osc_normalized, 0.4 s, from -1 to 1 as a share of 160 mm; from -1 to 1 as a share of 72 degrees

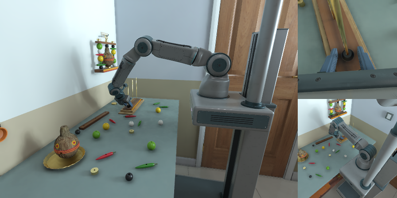R 615 -218 52, -18 -69 -70, -97 26 0, 42. Base. Camera 229 862 434, 20 -94 -28, -98 -21 1

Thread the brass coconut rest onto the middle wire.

[0.074, 0.140, 0.127, 0.001, 0.000, 0.018, -0.15, 0.000, 0.000, 0.000]
